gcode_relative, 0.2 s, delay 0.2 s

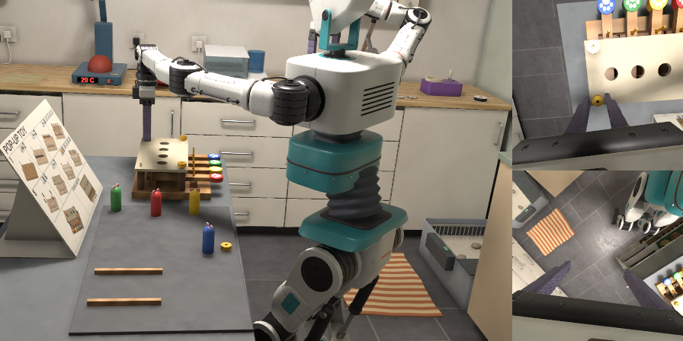R 346 -372 312, 0 0 -100, 0 100 0, 128. L 636 167 108, 0 0 -100, -75 66 1, 35. Base. Camera -763 1410 693, 57 -75 -35, -78 -63 7

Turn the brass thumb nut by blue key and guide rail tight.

T2 G91 G1 X-0.2 Y-0.3 Z0.3 A0.1 B0.0 C24.4 S35.4
